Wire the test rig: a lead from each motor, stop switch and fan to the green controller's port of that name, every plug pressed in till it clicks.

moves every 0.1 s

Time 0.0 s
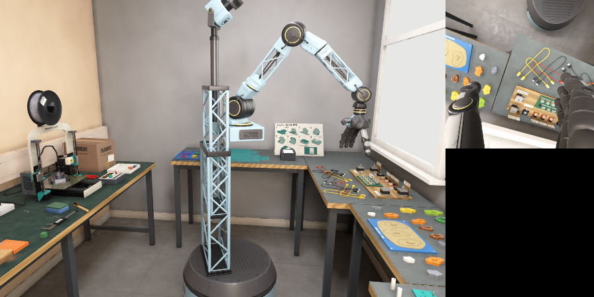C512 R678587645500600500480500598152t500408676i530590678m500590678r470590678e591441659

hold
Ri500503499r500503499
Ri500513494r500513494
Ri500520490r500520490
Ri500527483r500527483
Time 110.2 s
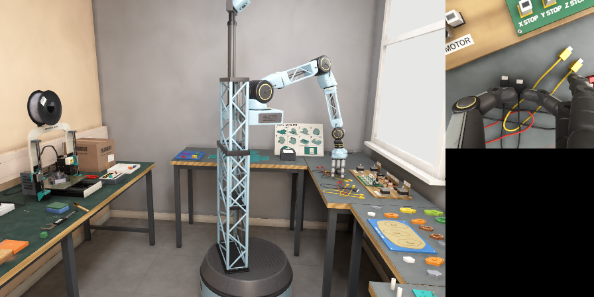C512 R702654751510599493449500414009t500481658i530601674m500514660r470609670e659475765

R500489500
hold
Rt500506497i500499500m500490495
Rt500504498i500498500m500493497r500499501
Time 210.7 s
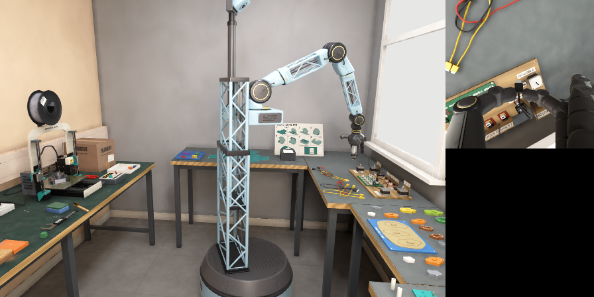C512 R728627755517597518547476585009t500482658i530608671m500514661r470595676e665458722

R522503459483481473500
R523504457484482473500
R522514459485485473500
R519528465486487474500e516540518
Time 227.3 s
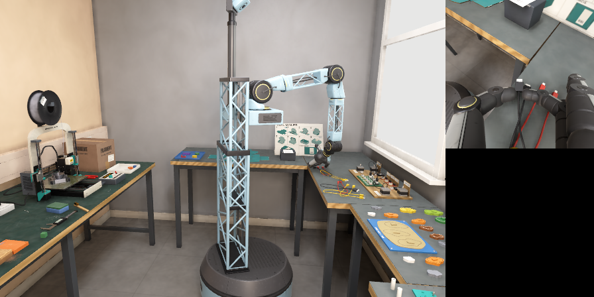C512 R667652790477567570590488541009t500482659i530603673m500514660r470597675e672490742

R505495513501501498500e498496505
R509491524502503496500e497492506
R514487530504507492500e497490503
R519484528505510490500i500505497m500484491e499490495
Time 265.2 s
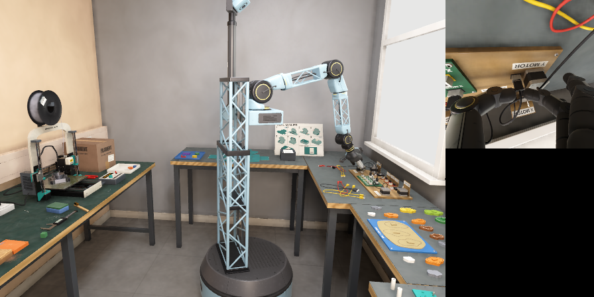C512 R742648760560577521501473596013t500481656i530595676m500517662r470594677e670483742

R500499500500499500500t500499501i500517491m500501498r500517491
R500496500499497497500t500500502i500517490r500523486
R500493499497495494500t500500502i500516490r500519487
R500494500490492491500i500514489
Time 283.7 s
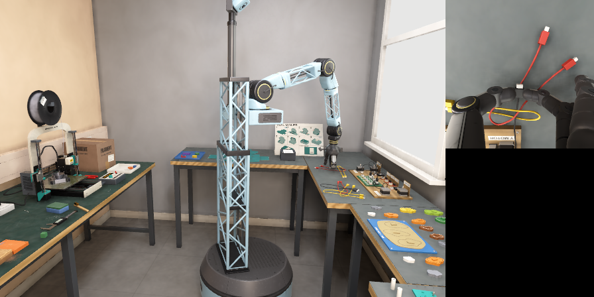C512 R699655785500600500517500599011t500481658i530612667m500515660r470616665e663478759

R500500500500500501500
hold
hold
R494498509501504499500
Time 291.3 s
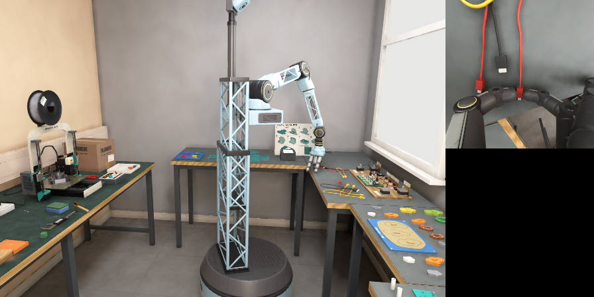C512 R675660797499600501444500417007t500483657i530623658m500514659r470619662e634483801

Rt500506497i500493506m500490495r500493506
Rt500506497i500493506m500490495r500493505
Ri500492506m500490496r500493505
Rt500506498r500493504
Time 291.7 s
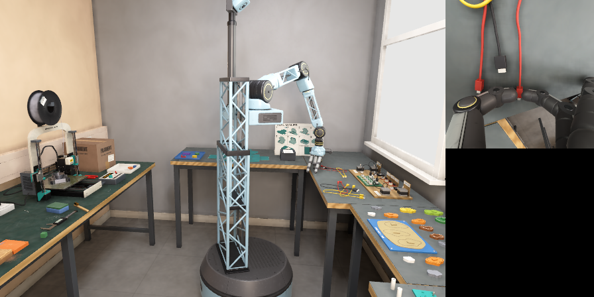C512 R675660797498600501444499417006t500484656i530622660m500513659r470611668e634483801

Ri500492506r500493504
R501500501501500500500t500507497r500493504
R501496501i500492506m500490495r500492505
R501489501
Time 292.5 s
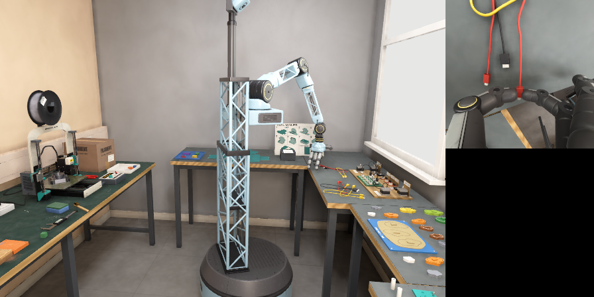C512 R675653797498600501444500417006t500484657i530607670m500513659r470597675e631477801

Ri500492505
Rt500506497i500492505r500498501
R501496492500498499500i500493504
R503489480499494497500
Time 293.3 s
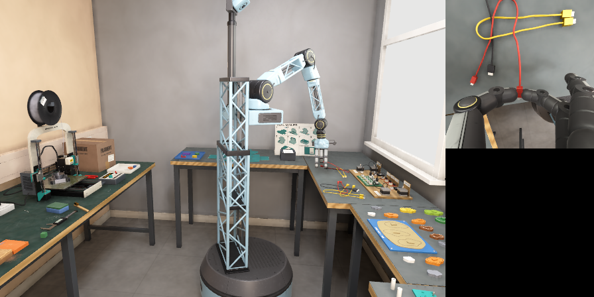C512 R679642778510599497469500405006t500484657i530597676m500513659r470595676e639463786

R510475456493477492500
R514474458491475492500
R520473461490474493500
R526473466489473494500
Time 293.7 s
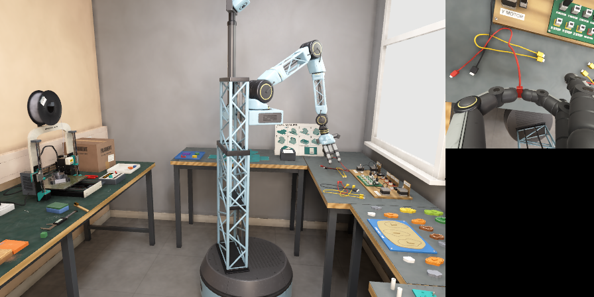C512 R687630760523597491507489401006t500484657i530597676m500513659r470595676e644451769

R532473470488472494500
R536474474487471495500
R539475479486470496500
R542475485484469496500
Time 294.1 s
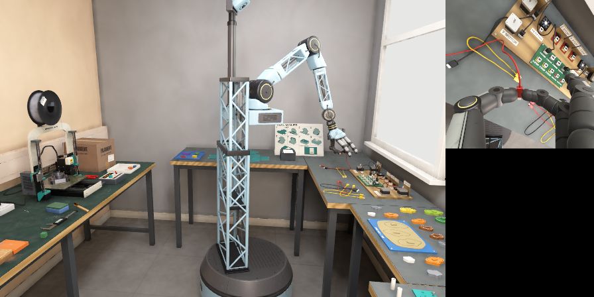C512 R703619750535593486547469417006t500484657i530597676m500513659r470595676e641446768

R543476494483469497500
R541478508483469499500
R539482522483470500500
R534487533482470500500
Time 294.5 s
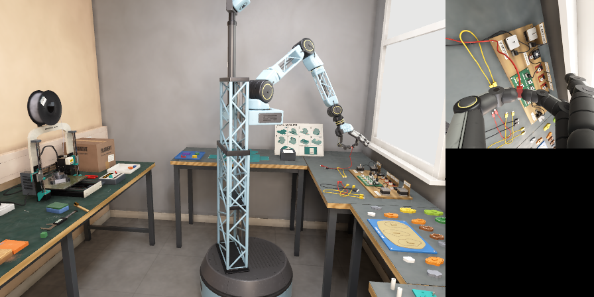C512 R721610754544588482577453457006t500484657i530597676m500513659r470595676e634448779

R529491539482469501500
R527492542482469503500
R526494542482470504500
R525494542482470505500
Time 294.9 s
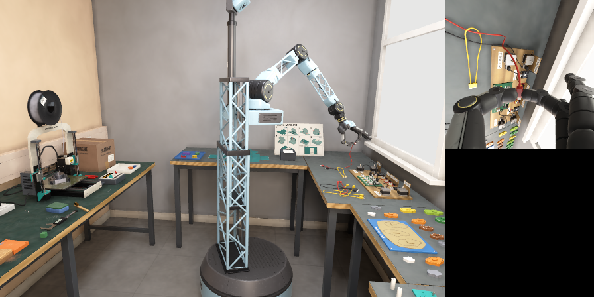C512 R732607772548586480588453510006t500484657i530597676m500513659r470595676e627457794

R523495543483470506500
R522497543484470507500
R520500543484470508500
R516503545485469509500
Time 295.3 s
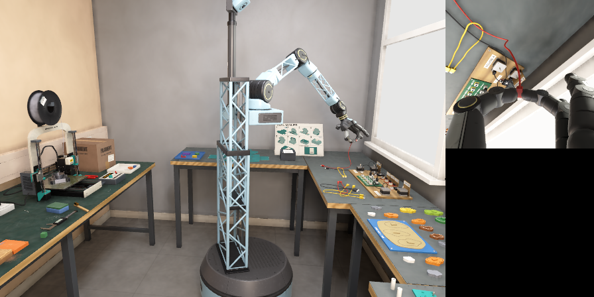C512 R741607791547586480577472558006t500484657i530597676m500513659r470595676e628463797

R512506548486469510500
R510508547487469510500
R507508538490475508500
R503504519495487504500
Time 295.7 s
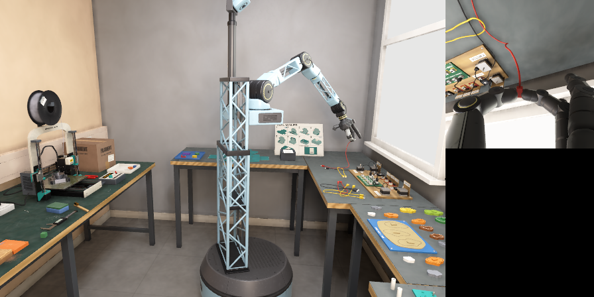C512 R745610809542589482549494587006t500484657i530597676m500513659r470595676e635469794

hold
hold
R500500499
hold
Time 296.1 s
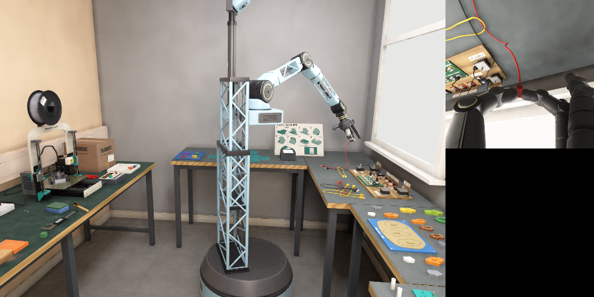C512 R745610809542589483549494587006t500484657i530597676m500513659r470595676e635469793

R501503509499494503500
R502508528494482507500
R504513544491472511500
R505516551491468513500
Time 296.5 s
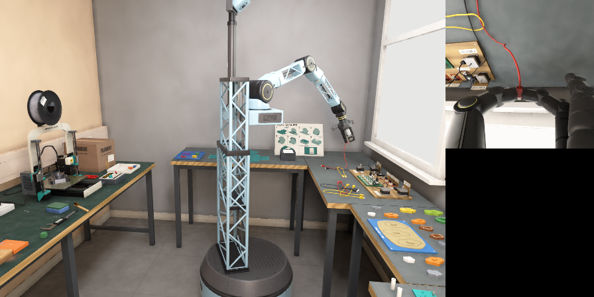C512 R745614823536592485521507598006t500484657i530597676m500513659r470595676e641474790

R505514549492469513500
R505512545494471512500
R504512543497473511500
R503512536499478509500
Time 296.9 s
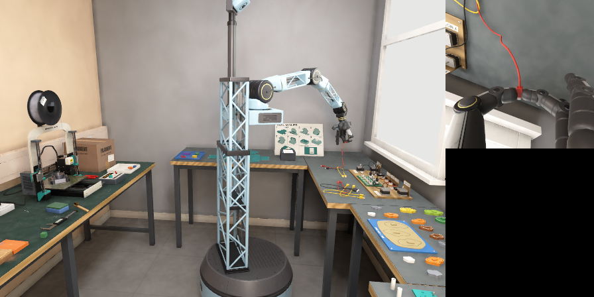C512 R747620842525596490477516596006t500484657i530597676m500513659r470595676e651492786

R502512528500482507500
R501512526500484506500
R500516521500484507500
R497526511500482508500
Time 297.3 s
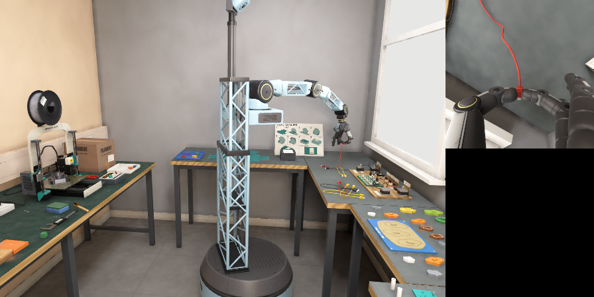C512 R747626852516599494453513587006t500484657i530597676m500513659r470595676e653513786

R495534503501481508500
R492538491502480508500
R490540478503478509500
R490540470503478509500
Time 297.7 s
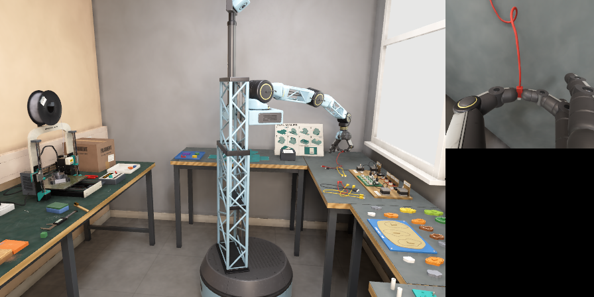C512 R743643846504600499427503568006t500484657i530597676m500513659r470595676e656527781

R489542470504480508500
R491539478503486506500
R495534487502492504500t500505498
R497523494t500502499m500495498
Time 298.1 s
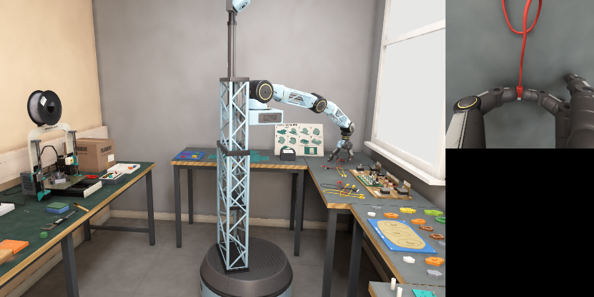C512 R739658839495600503416494553006t500484657i530598675m500513659r470596676e659537774

Rt500500499m500499500
R499505499499500499500t500499500m500501500
hold
Rt500499499m500501499
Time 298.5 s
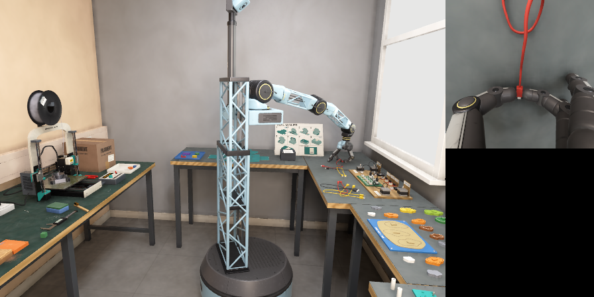C512 R739658838494600504416493554009t500482657i530598675m500515660r470597675e659540774

Rt500498499m500502499
Rt500495500m500504500
Rt500496500r500497501
Rt500498500i500497501
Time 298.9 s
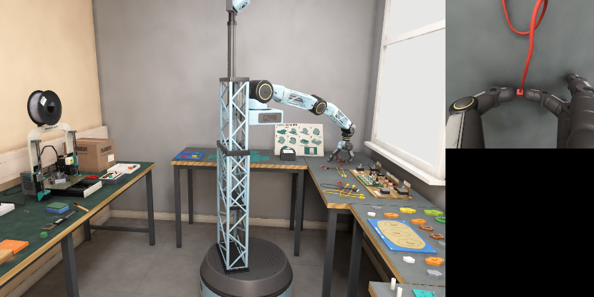C512 R739658838494600504416493554016t500478657i530598675m500518659r470597675e659540773

Rr500497502
Ri500497502
Ri500497502r500496502
R499500500i500496502
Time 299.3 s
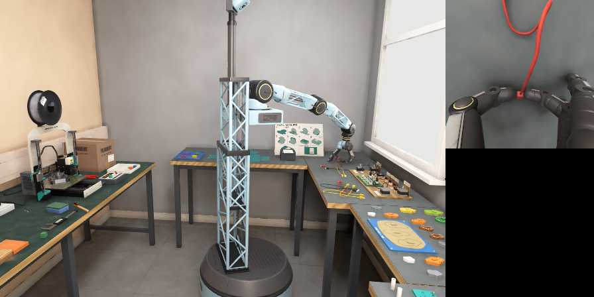C512 R739658838494600504416493554017t500478657i530598675m500519659r470596676e659540773

R499495500i500496502
R500487499r500496502
R501478500r500497501
R500475500t500500501i500511494r500512494
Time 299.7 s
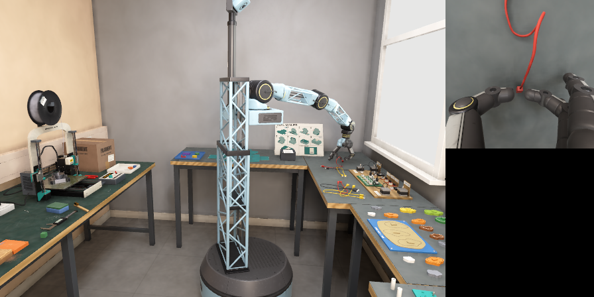C512 R739652838496600503416495553017t500478657i530595677m500519659r470592677e661531773

R499477500i500516491m500501500r500517491
R500484500i500517490r500517491
Ri500515490r500516489
Ri500512491r500515489
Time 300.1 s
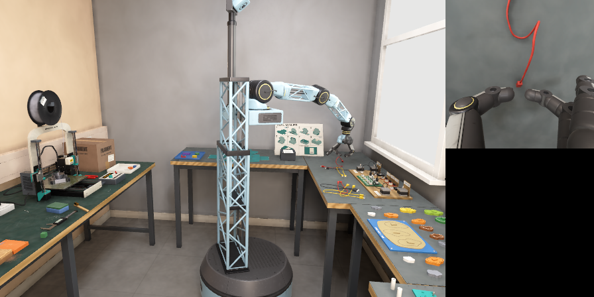C512 R739647838496600503416495553018t500478657i530616665m500519660r470614665e662523773

Ri500509493r500512490
Ri500505495
Ri500505496r500504497
hold
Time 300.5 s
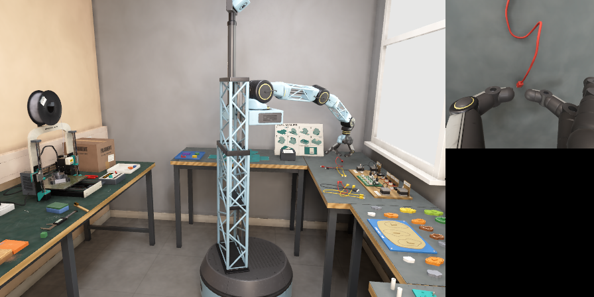C512 R739647838496600503416495553018t500478658i530623658m500519660r470625657e662523773

hold
Ri500501499
hold
hold
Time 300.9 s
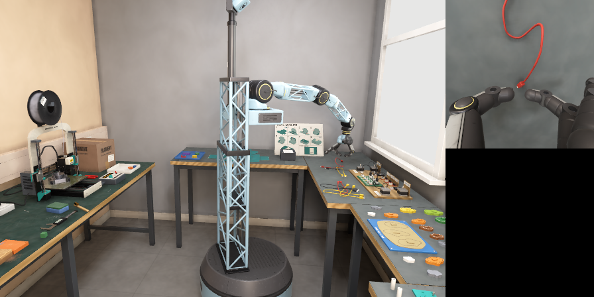C512 R739647838496600503416495553018t500478658i530625657m500519660r470625657e662523773

hold
hold
hold
hold
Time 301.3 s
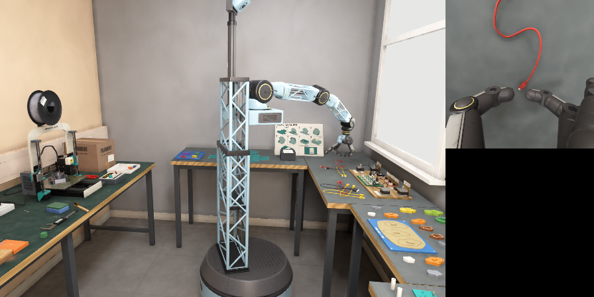C512 R739647838496600503416495553018t500478658i530625657m500519660r470625657e662523773

hold
hold
hold
hold
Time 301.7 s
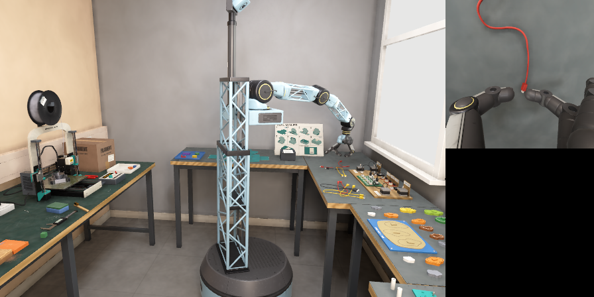C512 R739647838496600503416495553018t500478658i530625657m500519660r470625657e662523773

hold
hold
hold
hold
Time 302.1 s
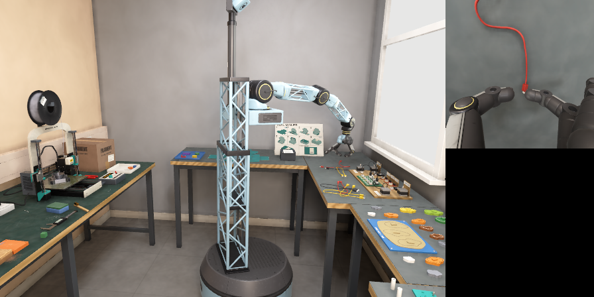C512 R739647838496600503416495553018t500478658i530625657m500519660r470625657e662523773

hold
hold
hold
hold
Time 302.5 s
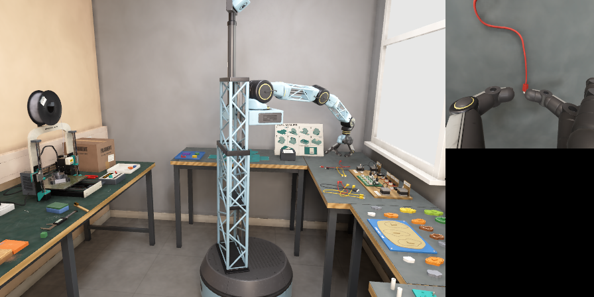C512 R739647838496600503416495553018t500478658i530625657m500519660r470625657e662523773

hold
hold
hold
hold
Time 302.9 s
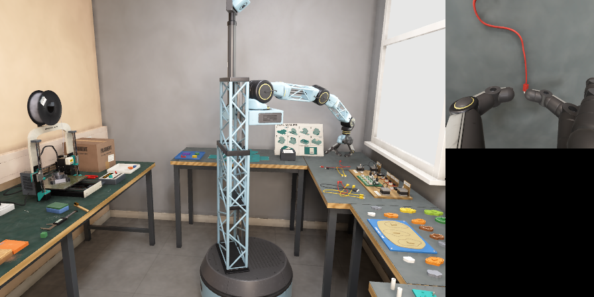C512 R739647838496600503416495553018t500478658i530625657m500519660r470625657e662523773

hold
hold
hold
hold
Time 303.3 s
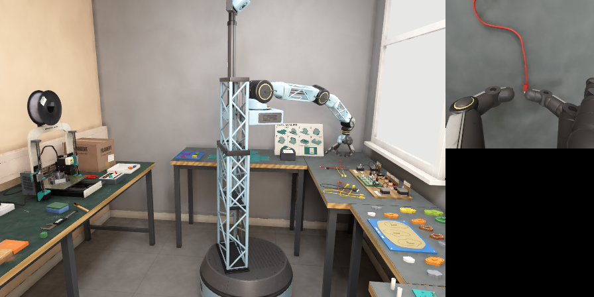C512 R739647838496600503416495553018t500478658i530625657m500519660r470625657e662523773

hold
hold
hold
hold
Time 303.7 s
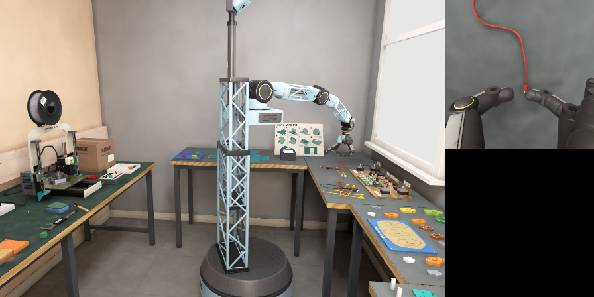C512 R739647838496600503416495553018t500478658i530625657m500519660r470625657e662523773

hold
hold
hold
hold
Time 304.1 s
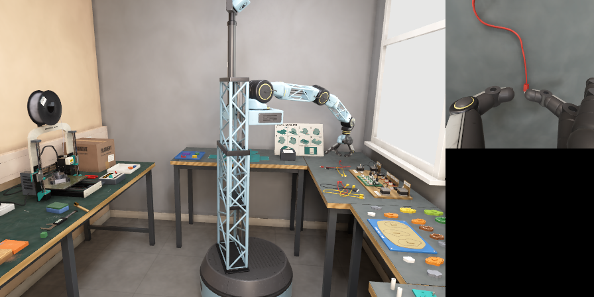C512 R739647838496600503416495553018t500478658i530625657m500519660r470625657e662523773

hold
hold
hold
hold
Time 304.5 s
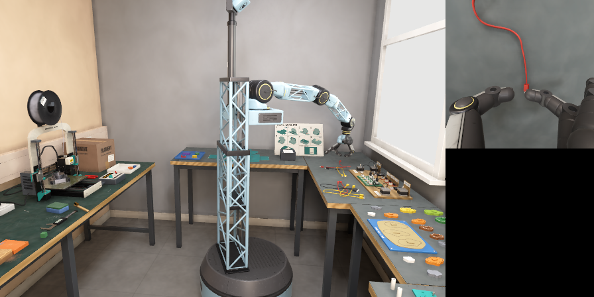C512 R739647838496600503416495553018t500478658i530625657m500519660r470625657e662523773

hold
hold
hold
hold
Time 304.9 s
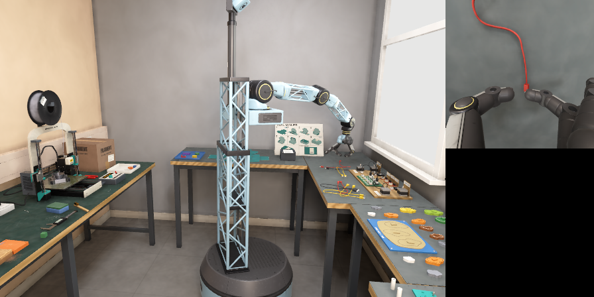C512 R739647838496600503416495553018t500478658i530625657m500519660r470625657e662523773

R499498498
R496491488501499501500
R491484476502498502500
R486483464503497502500
